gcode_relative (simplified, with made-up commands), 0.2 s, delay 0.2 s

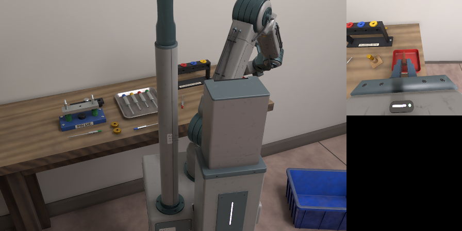R 517 -268 98, 73 22 -65, 29 -96 0, 14. Base. Camera -820 242 808, 82 -12 -56, -15 -99 -1

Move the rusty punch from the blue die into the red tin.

G91 G1 X10.7 Y3.9 Z-21.1 A0.0 B0.0 C-1.5 S0.2
